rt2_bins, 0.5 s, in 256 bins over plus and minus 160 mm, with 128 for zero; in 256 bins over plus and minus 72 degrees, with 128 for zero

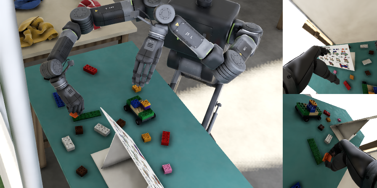R 519 -344 65, 0 -1 -100, 11 99 -1, 14, tips 15 27 124, 15 67 125, 6 44 66, -10 41 58, -21 40 53. L 500 -61 397, -1 0 -100, -100 0 1, 96, tips 15 12 123, 21 -106 124, 4 -106 125, -13 -107 122, -28 -104 102. Base. Camera 1529 339 1341, -68 -26 -69, -43 90 8

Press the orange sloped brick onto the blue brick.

0 69 196 148 128 128 111 254 128 128 128 128 128 128 128 129 126 128 129 127 128 129 127 128 128 128 128 128 128 0 128 128 128 128 128 128 128 128 128 128 128 128 128 128 128 128 128 128
